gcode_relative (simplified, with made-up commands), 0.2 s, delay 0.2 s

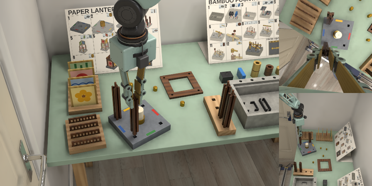R 661 -312 219, 0 0 -100, -90 -43 0, 21. Base. Camera 774 563 1019, -11 -74 -66, -99 16 -1

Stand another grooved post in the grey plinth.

G91 G1 X0.2 Y-0.1 Z-1.2 A0.0 B0.0 C0.0 S0.0
